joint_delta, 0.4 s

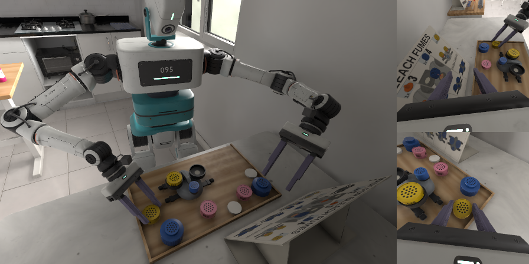R joints 45 60 -67 118 -127 42 15, 492 -142 38, 50 49 -72, 70 -71 0, 59. L joints 75 53 -64 77 -69 69 -48, 606 225 209, 30 -65 -69, -91 -42 0, 66. Torso joints 291. Base. Camera 898 -150 673, -74 29 -60, 33 94 5

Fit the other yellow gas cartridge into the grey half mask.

R506503504507508508501488 B500500500
